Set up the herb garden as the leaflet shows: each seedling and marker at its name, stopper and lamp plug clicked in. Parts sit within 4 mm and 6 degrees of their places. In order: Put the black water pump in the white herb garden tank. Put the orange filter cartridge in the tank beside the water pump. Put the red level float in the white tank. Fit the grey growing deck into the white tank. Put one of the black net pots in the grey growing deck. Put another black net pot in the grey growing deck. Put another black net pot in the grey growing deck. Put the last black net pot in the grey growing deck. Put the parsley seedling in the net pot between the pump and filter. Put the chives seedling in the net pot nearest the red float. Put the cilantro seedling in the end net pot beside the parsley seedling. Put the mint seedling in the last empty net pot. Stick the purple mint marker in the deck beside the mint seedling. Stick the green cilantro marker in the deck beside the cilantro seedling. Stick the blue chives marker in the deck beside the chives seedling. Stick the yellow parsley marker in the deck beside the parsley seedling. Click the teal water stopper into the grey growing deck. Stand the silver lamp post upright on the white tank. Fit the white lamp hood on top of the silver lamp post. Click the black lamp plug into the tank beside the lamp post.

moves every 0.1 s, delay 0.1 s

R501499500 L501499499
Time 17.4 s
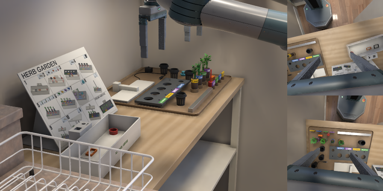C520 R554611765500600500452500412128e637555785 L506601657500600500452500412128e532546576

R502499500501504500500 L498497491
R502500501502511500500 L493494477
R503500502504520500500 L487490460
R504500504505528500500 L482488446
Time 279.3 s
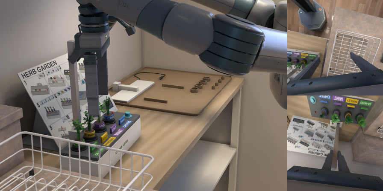C520 R441592601440577522466501406019e521533662 L471593504500600500493500400128e540547459

hold
hold
R503501500499501501500
R503502499
R503502499
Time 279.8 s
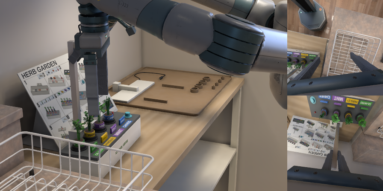C520 R442592601440577522466500406019e521533662 L471593504500600500493500400128e540547459

hold
hold
R502499501
hold
R502499501
hold
hold
R502499500
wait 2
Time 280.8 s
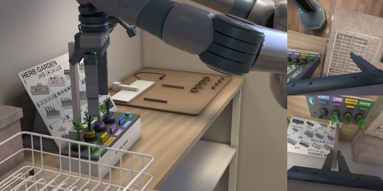C520 R442593600439576522466500406019e521533662 L471593504500600500493500400128e540547459

R501500501
R501502502
R501503502
R501504502
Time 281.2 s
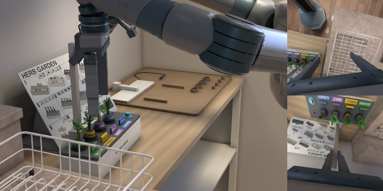C520 R442594600439576522466500406019e521534662 L471593504500600500493500400128e540547459

R501504501
R501504501500500500500
hold
hold
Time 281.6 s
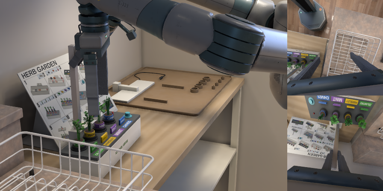C520 R442595600440576522465500406019e521535662 L471593504500600500493500400128e540547459

hold
R502507501
R502515501
R502522501
R501523501
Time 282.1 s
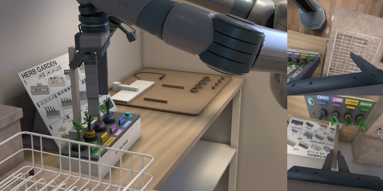C520 R442597600439576522465500406019e520536662 L471593504500600500493500400128e540547459

R501521501
R502518501
R502514501
R502511501
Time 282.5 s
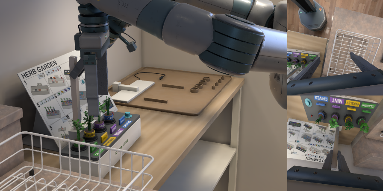C520 R442605600440576522465500406019e519540662 L471593504500600500493500400128e540547459

hold
hold
hold
R501500501500500499512
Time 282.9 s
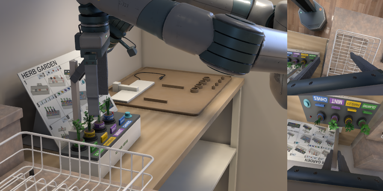C520 R442608600439576522465500406019e518541662 L471593504500600500493500400128e540547459

R501499501
hold
hold
hold
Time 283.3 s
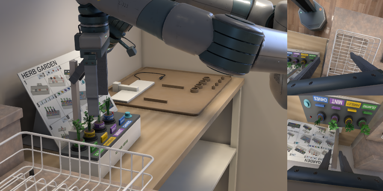C520 R442608600440577522465500406031e518541662 L471593504500600500493500400128e540547459

hold
hold
hold
hold
